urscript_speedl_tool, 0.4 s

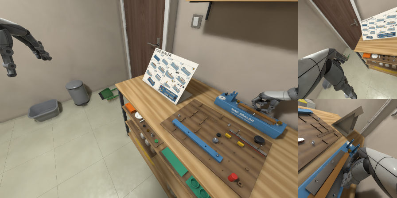R 650 492 487, -2 100 3, -65 -3 76, 7, tips 17 34 123, 18 67 124, 6 47 80, -11 44 71. L -374 153 356, 0 100 0, -6 0 -100, 104, tips 9 10 133, 25 -112 135, 6 -113 135, -11 -113 131. Base. Camera 567, 0 65 76, 100 0 0

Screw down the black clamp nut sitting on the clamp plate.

speedl(in_tool([0.000, 0.000, 0.000, 0.00, 0.00, 0.00]), a=5) # right
rq_move(255) # right
set_thumb([0.003, 0.021, -0.004]) # right
set_index([0.003, -0.012, -0.006]) # right
set_middle([0.000, -0.001, -0.007]) # right
set_ring([0.000, 0.000, -0.008]) # right
speedl(in_tool([0.000, 0.000, 0.000, 0.00, 0.00, 0.00]), a=5) # left
rq_move(0) # left
set_thumb([0.000, 0.000, 0.000]) # left
set_index([0.000, 0.000, 0.000]) # left
set_middle([0.000, 0.000, 0.000]) # left
set_ring([0.000, 0.000, 0.000]) # left
set_base([0.000, 0.000, 0.000])
